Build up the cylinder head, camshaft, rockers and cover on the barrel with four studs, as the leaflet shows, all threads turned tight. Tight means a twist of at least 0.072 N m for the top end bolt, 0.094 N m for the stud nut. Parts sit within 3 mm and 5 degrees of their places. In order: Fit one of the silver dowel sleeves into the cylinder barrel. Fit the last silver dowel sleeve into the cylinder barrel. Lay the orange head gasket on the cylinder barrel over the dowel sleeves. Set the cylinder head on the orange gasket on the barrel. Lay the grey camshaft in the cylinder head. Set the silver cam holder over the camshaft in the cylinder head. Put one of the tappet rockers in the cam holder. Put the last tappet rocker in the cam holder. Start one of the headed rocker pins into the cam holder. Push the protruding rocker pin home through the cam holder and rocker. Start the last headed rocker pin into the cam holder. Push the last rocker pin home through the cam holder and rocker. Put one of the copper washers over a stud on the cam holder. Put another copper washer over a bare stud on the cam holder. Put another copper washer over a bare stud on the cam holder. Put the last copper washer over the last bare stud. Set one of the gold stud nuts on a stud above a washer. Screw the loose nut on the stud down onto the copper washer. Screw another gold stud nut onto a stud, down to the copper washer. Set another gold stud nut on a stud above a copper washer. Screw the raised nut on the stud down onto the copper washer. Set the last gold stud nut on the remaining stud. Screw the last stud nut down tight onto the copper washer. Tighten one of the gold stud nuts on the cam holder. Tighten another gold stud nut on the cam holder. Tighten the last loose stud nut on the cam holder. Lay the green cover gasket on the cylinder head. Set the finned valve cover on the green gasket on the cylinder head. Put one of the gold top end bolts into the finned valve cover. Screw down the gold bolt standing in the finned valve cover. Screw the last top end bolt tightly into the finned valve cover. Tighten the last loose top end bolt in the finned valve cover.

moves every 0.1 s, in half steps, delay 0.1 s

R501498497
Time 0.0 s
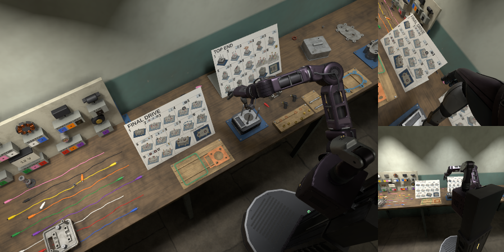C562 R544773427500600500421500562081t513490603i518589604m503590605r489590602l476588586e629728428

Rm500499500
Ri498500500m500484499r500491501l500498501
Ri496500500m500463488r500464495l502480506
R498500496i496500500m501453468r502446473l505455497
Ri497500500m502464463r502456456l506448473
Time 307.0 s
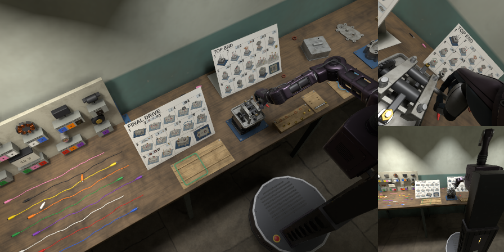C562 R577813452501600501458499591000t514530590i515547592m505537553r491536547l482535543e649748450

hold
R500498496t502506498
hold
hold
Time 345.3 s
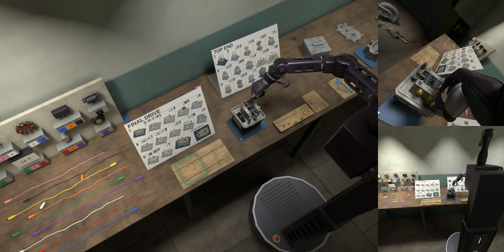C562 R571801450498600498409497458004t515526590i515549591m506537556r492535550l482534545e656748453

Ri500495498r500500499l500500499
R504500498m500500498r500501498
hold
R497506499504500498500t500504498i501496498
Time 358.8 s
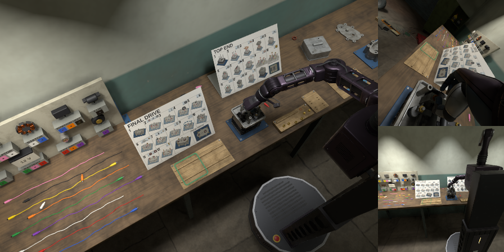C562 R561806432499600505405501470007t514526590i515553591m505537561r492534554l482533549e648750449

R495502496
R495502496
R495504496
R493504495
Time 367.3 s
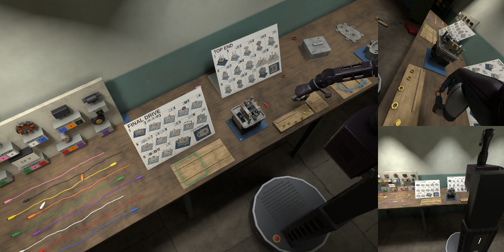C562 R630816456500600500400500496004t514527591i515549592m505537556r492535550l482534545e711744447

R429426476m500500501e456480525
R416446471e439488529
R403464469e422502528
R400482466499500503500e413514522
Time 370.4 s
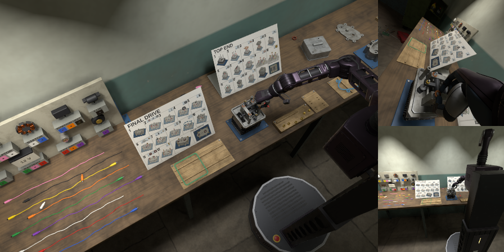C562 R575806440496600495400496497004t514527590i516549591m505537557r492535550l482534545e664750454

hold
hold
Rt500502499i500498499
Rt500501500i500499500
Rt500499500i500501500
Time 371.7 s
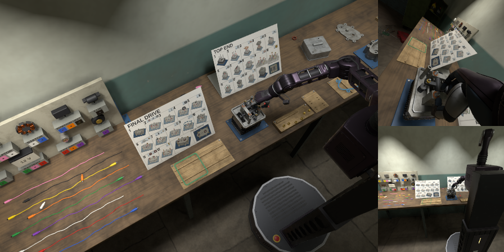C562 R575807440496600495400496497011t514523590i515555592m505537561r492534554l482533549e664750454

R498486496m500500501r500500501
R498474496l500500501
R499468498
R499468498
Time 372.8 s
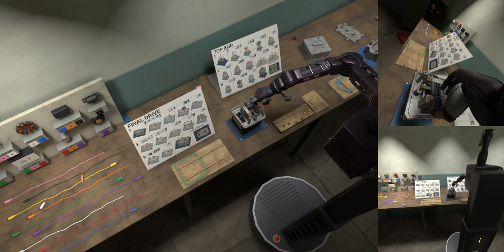C562 R575800440496600495400496497011t514523591i514556592m505537562r492534556l482533550e665747455

Rt501473512i499527510
Rt499473506i500524504
Ri501514499
Rt498491499
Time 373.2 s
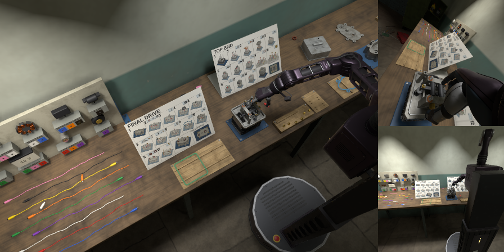C562 R575800440496600495400496497050t515498604i512583605m505537562r492534556l482533550e665747455

hold
hold
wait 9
R505498497500502500500t500502501i500498501
R536488491502514499500t500516502i500482502
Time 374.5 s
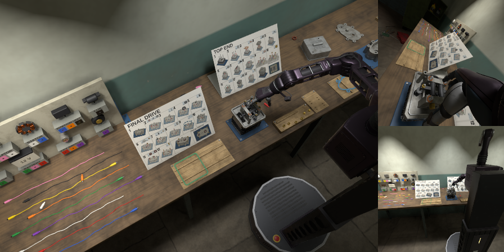C562 R575800440496600495400496497061t513489603i513589604m505537562r492534556l482533550e665747455

R569486485503528496500t500516501i500483501
R579520482503532496500t500511500i500487500
R572560483503530496500i499490500
R567580486501528497500t500505499i499488500
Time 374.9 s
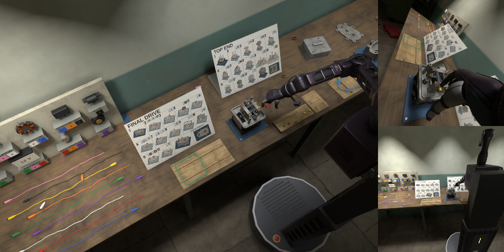C562 R589802437497600497401497516037t513505607i513571605m505537562r492534556l482533550e676749455

R565584487501528497500t500502498i500488500
R567582486503528496500t500508500i501494500e552550466
R567582486503528496500t500509500i500494500
R567582486503528496500t500510500i500496500
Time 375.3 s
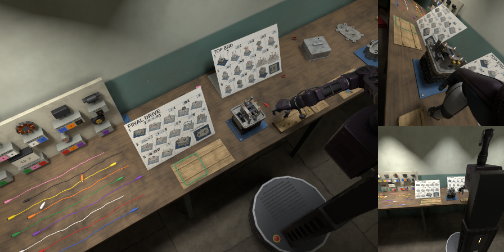C562 R604820435498600499407499537026t513510605i513560605m505537562r492534556l482533550e688761448

R561576487503526496500t500511500
R536546491t500506499i501492498
R512518496502504499500t502524492i504475490m500500498r500500498l501500499
R500502500t501508498i501494498m500500501r499500500l501500500
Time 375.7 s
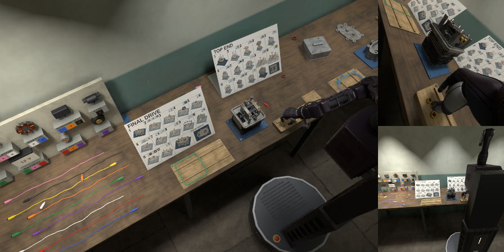C562 R614833433500600500413500550011t513521604i513553604m505537562r492534556l482533550e697770440

Rt499498501i498509502m500500501
Rt499491503i497515505m500500501r500500501
hold
R498500501
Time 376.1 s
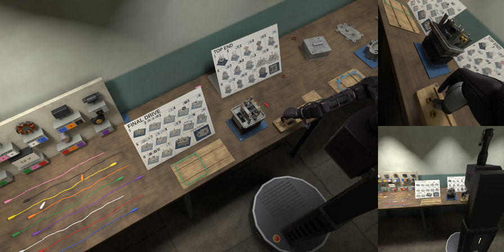C562 R615833433500600500414500550009t513524604i513555605m505537563r492534555l482533550e697770440

hold
hold
R497498499
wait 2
R501524497500502500500
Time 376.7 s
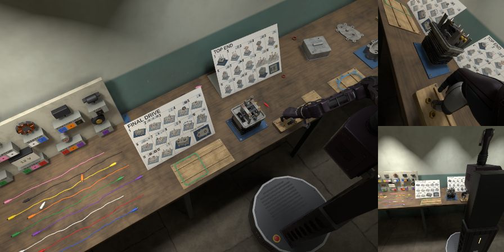C562 R614833433500600500414500550011t513523604i513556605m505537562r492534555l482533550e697770440

R501546497
R500542496
R498528496e494508496
R499516498
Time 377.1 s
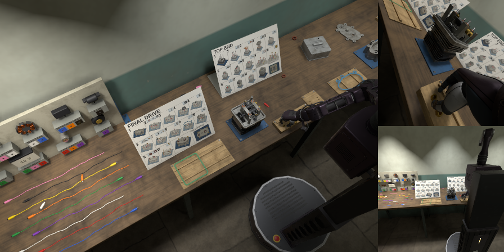C562 R615840433500600500414500551011t513523604i513556605m505537562r492534555l482533550e696773438

hold
hold
Rt500505500i500495500
hold
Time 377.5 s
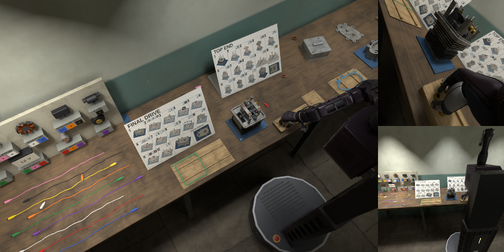C562 R615842433500600500414500551011t513523604i513556605m505537562r492534555l482533550e696774438

Rt500505500i501494500
Rt500504500i501494500
Rt500504500i501494500
Rt500503499i500496498
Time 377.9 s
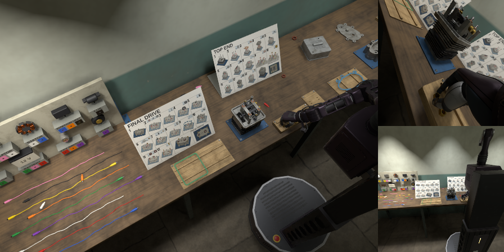C562 R615842433500600500414500551004t513527605i513550606m505537562r492534555l482533550e696774438

Rt501508497i501492496m500500498r500500498l500500498
Rt501509497i501491496m500500497
Rt501510497r500500497
Rm500500497l500500498
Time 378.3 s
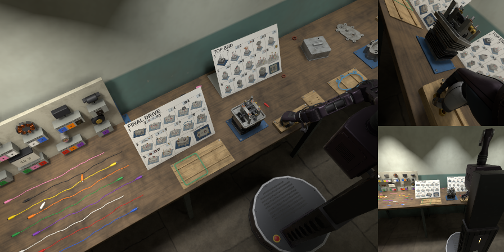C562 R615842433500600500414500551003t513528604i513549605m505537560r492534554l482533548e696774438

Rr500500498
Rm500500497r500500498l501500498
R497496499
R496482500m500500497r500500498l500501498
R491462500500498500500
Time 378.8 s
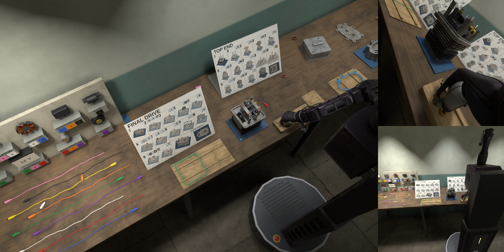C562 R615842433500600500414500551003t513528604i513549605m505537557r492533551l483533546e696773438

R479432502499492498500m500500498r500500498l500500498
R465408507499488498500m500500498r500501498l500500498
R459400508500486500500e474450540
R458398506500486500500e467446541
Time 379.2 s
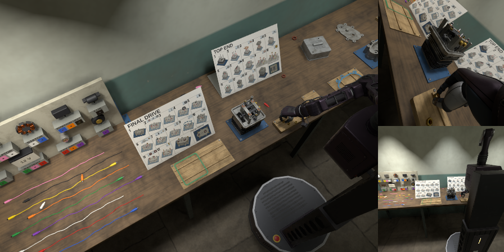C562 R610828434500600500412500547003t513528604i513549605m505537554r492534549l482534544e694768443

R455398505500486500500e463446537
R450400508500482500500m500501499r499501499l500501500
R436412510500478500500
R421428513500474500500
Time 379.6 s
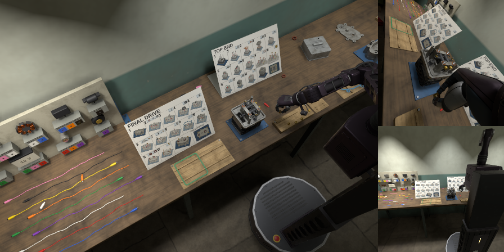C562 R601806436500600500407500536003t513528604i513549605m505537553r492535548l482534543e686756451

R404450515500468500500
R395472518500464500500
R391490520500464500500
R390504518500464500500
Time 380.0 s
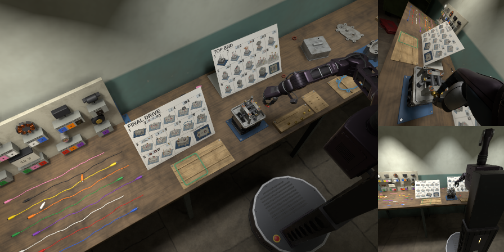C562 R581795439500600500401501513003t513528604i513549605m506538553r491535547l482535543e669747455

R394522516500464500500
R404532515501466502500
R442524509501480502500
R480512501
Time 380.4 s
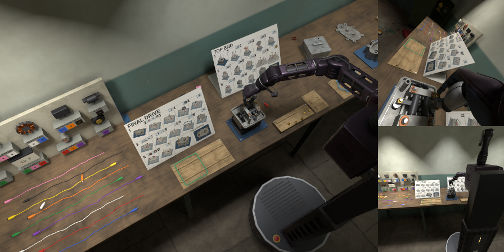C562 R558798444501600499401501487003t513528604i513549605m506538553r491535547l482535543e647746450

hold
hold
hold
hold
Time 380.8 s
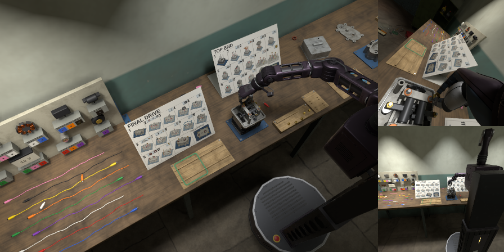C562 R556799444500600500401500484003t513528604i513549605m506538553r491535547l482535543e644747448

R498502496
hold
hold
hold
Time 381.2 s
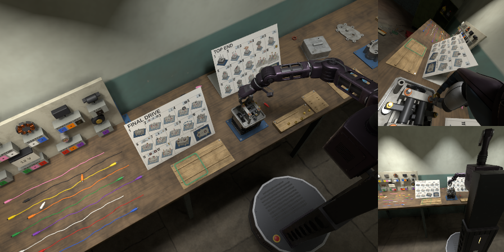C562 R556800444500600500401500484003t513528604i513549605m506538553r491535547l482535543e644747448

R501506497
R501512497501498502500
R501508497
hold
hold
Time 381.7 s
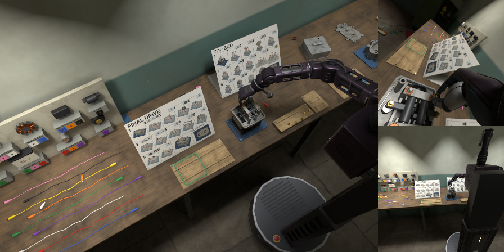C562 R556801444500600500401500483003t513528604i513549605m506538553r491535547l482535543e644748448

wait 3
R500498496
hold
R501498497
hold
hold
R498500496500506500500
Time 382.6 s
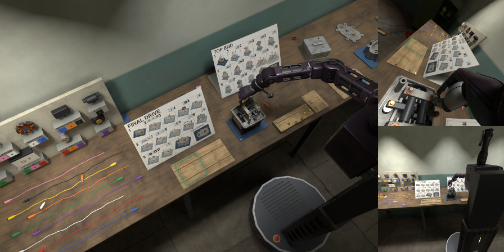C562 R556801444500600500401500483003t513528604i513549605m506538553r491535547l482535543e645748448

R498504496500518500500
R498508496502526499500e504494503
R499508498502528499500
R499504498500522500500
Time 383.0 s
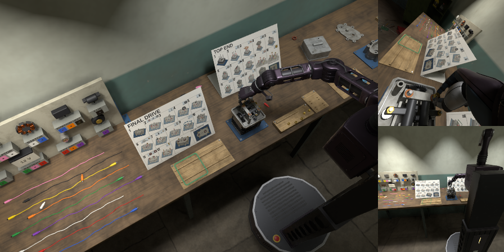C562 R556802444500600500400500497003t513528604i513549605m506538553r491535547l482535543e645748448

hold
hold
hold
Rt501505499i501496499
Rt500501500i500500501
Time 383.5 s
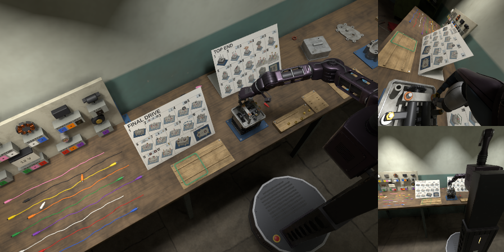C562 R556803444500600500400500504003t513528604i513549605m506538553r491535547l482535543e645748448

Rt500498500i500502500
Rt500498500i500502500
hold
hold
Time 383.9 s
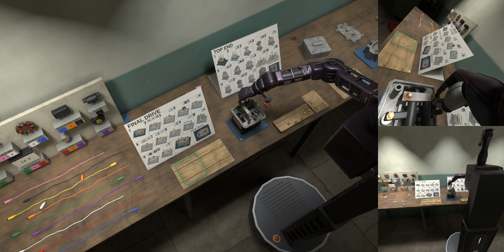C562 R556803444500600500400500504006t513526605i513551606m506538553r491535547l482535543e645748448

hold
Ri499501500m500500501r500500501l500500501
Ri499502500m500499504r500499503
Rm500499503l501498504
R501502488m500499506r500499506l500499503
R500502473m500500504l501498503
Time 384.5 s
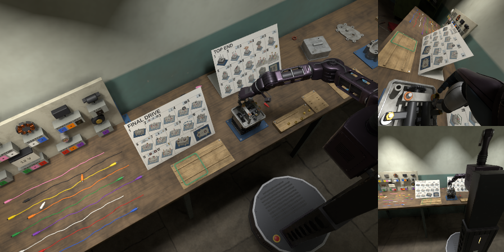C562 R556803444500600500400500504008t513525605i513554606m506537556r491534550l482534545e645748448

R505502475l501499502
R518502495m500500502r500500502l501499502
R519500520
R507498537500502500500m500500502l500500501
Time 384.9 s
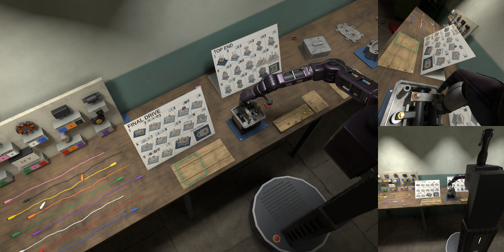C562 R558803442500600500400500504008t513525605i513554606m506537560r491534555l482532548e647749449

R491500539l500500501
R476502523i500494499m500500502
R470500495i500498499l500500501
R478498466
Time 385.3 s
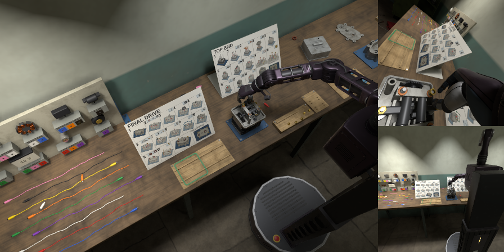C562 R555804448500600500400500505008t513525605i513554606m506537562r491534555l482532549e645749448

R494498458
R511498461e507496505
R522498473t507505499
R526500498
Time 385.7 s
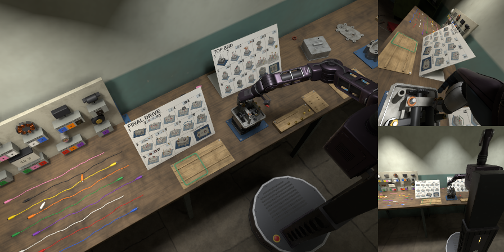C562 R556803441500600500400500505009t512523605i513553605m506537563r491534555l482532550e644749448

R521502523t501501500
R507500539
R491500540t499499500
R476500523
